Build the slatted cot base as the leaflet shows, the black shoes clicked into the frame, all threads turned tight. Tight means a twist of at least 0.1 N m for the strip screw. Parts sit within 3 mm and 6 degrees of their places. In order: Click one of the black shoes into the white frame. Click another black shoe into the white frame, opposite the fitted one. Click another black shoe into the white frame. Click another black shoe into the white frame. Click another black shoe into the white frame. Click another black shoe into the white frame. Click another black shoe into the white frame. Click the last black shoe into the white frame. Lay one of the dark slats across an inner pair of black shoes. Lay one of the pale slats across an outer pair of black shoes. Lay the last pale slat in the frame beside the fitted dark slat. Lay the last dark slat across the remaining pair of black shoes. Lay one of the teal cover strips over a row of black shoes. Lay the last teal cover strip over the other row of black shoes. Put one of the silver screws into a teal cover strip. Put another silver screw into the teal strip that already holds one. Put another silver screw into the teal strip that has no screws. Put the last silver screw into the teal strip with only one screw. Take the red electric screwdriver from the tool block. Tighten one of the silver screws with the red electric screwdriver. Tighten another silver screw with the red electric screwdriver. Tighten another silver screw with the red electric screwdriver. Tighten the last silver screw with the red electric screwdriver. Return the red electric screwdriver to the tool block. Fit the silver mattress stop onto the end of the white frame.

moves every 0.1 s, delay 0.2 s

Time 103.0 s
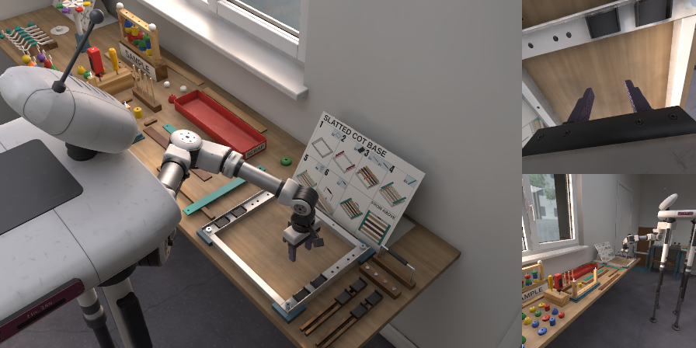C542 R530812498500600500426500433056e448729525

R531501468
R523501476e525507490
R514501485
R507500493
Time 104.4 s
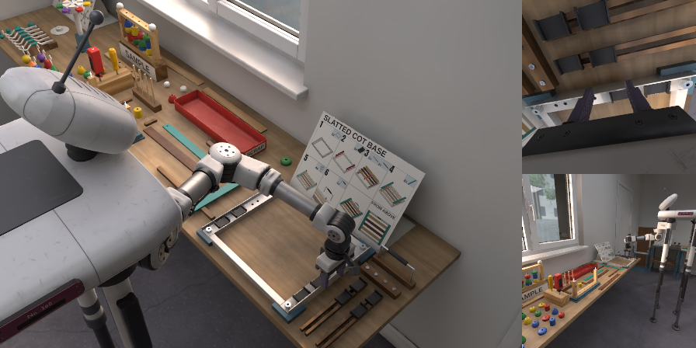C542 R552814477500600500425500433056e474733516

R511514488
R505515494
R501513498
R500508500
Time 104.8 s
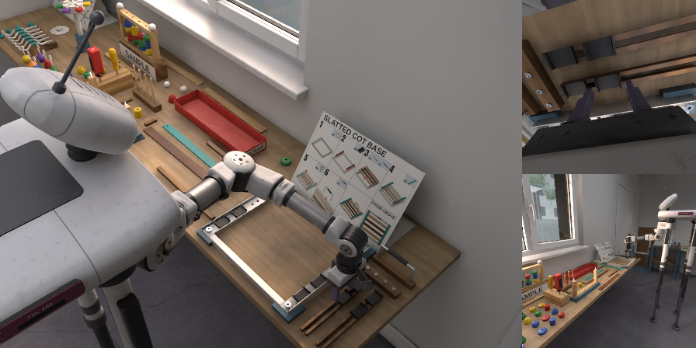C542 R558818469499600500425500433056e482736511

hold
hold
R500500500499500500460
R500500500499500500460
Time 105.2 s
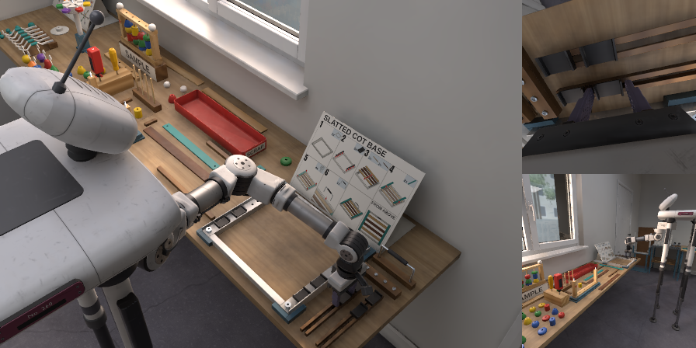C542 R559822468500600500425500433056e483738510

R500500500500500500460
hold
R500500500500500500460
R500500500500500500490
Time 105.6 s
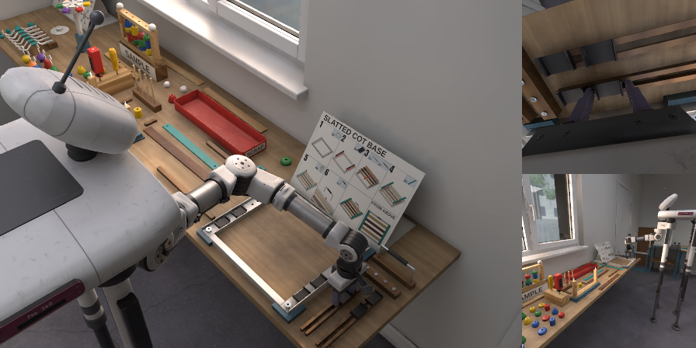C542 R559822468500600500426500433051e483738510

R500500500500500500490
R500500500500500500490
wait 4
R500490500
R499481501
R499474508
R498472516
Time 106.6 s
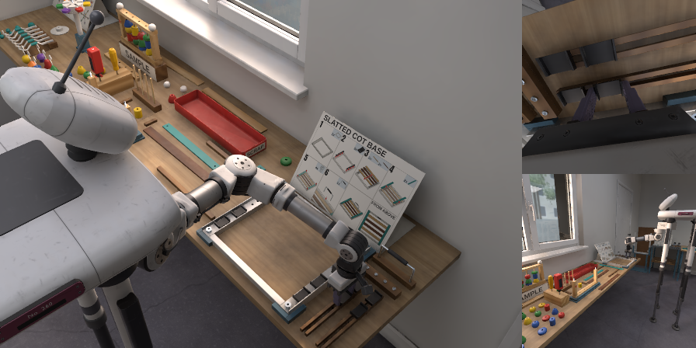C542 R559820468500600500425500433046e483737510

R496481528
R495495538
R495501540
R495501536
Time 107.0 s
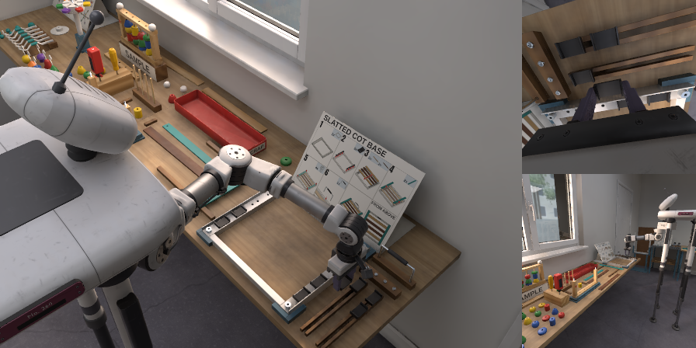C542 R558810475500600500425500433046e479732514

R496501527501500500500
R497501517
R499500508
hold
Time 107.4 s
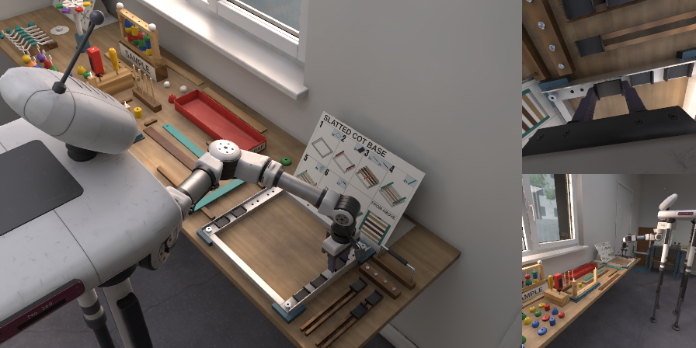C542 R556810490500600500425500433046e472731518

R500500500
hold
R500502500
R500509500e499509499
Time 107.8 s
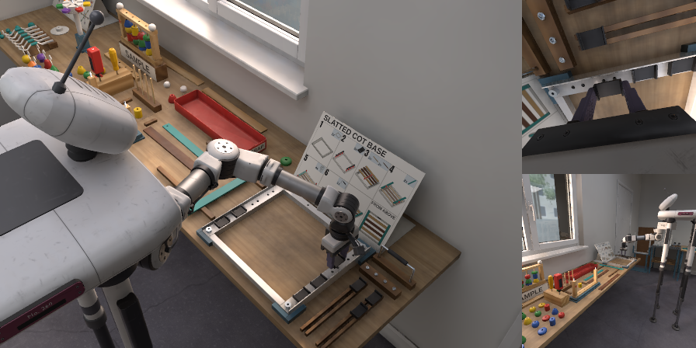C542 R555811492500600500425500433046e471731518

R500517500
R500517500
R500511500
R500507500
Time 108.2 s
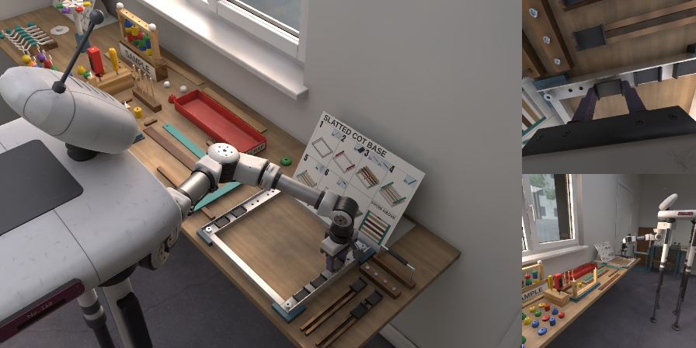C542 R555815492500600500425500433046e471734517

R500506500
R500507500
R500507500
R500506500
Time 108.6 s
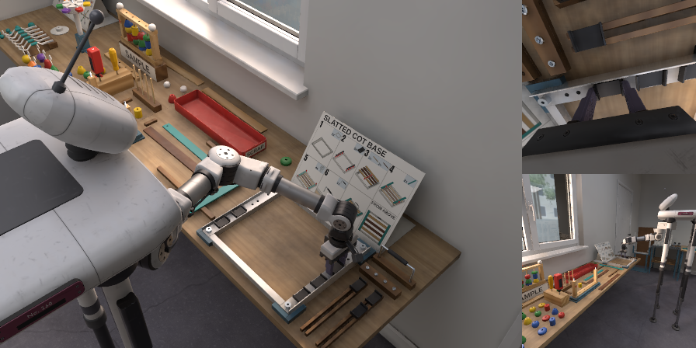C542 R555819492500600500425500433046e472736517

R500507500
R500509500
R500511500
R500511500
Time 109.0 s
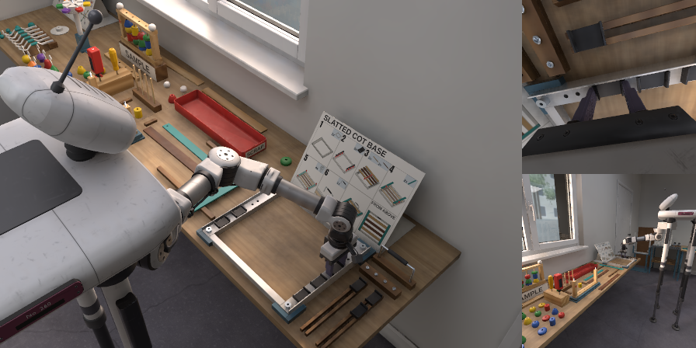C542 R555820492500600500425500433046e472736517

hold
hold
R500505500
R500501500
R500500500
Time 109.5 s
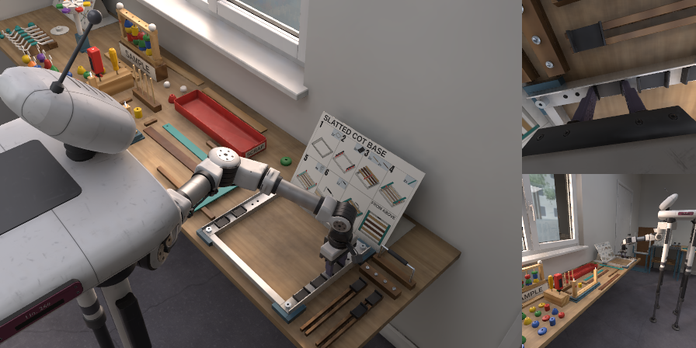C542 R555820492500600500425500433046e472737517

R500499500
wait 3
R500498500
hold
hold
R500499500
R500500500500500500510
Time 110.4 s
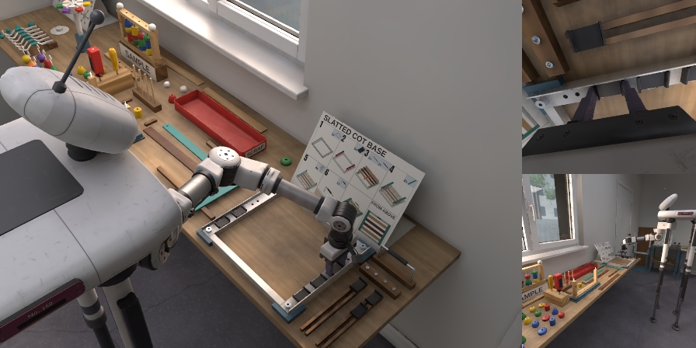C542 R555820492500600500425500433046e472736517

hold
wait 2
R500501500
hold
R500499500
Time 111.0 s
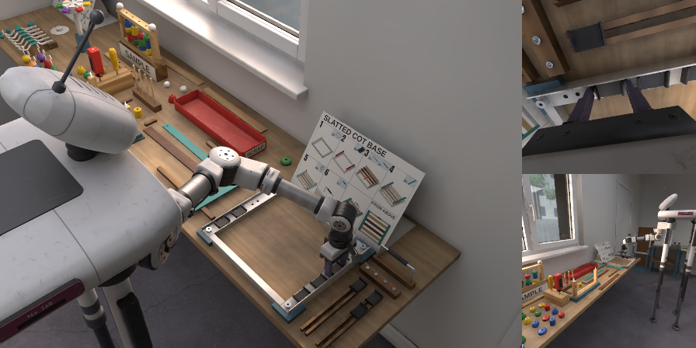C542 R555820492500600500425500433056e472736517

R500489499
R500479495
R503480480
R505488464
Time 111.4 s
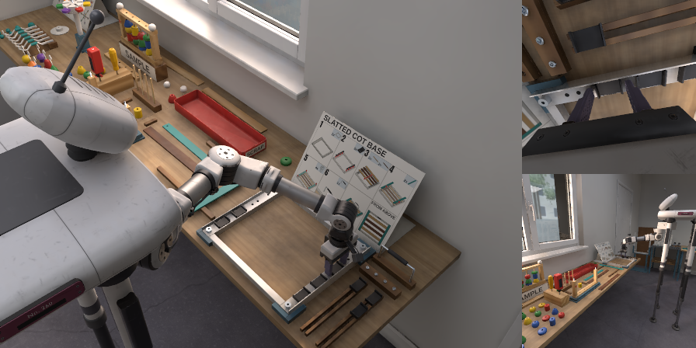C542 R555817492500600500425500433056e472735517

R506496455
R506500456
R505502466
R503502478
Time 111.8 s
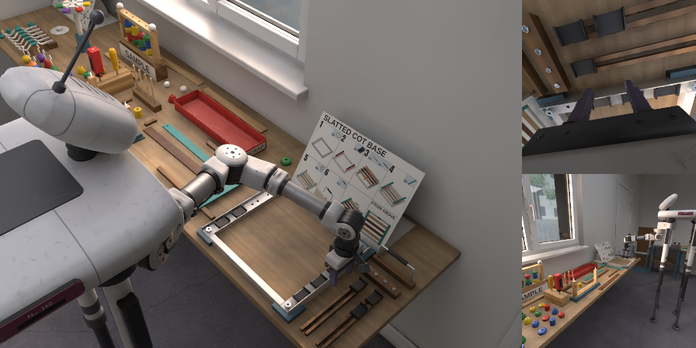C542 R558812476500600500426500433056e477733515

R502501489
hold
hold
hold
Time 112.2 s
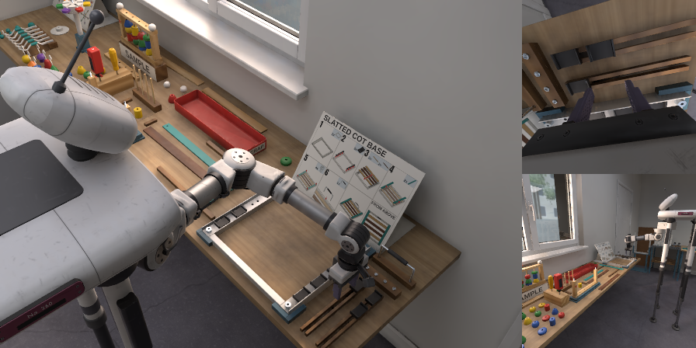C542 R559813468500600500425500433056e482733512

R505502494
R512503487
R518505480
R520507477
R517511480
